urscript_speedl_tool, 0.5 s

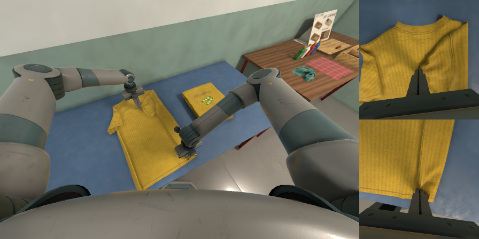R 42 692 211, 0 100 0, 85 0 52, 3. L -298 684 571, 1 100 0, 85 -1 53, 2. Base. Head 0 56. Camera 713, 0 83 56, 100 0 0

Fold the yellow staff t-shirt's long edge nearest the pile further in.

speedl(in_tool([-0.001, -0.014, -0.007, 0.15, 0.00, 0.00]), a=5) # right
rq_move(250) # right
speedl(in_tool([0.000, -0.038, -0.012, 0.16, 0.00, -0.01]), a=5) # left
rq_move(255) # left
set_base([0.000, 0.000, 0.000])
set_head([0.00, 0.00])
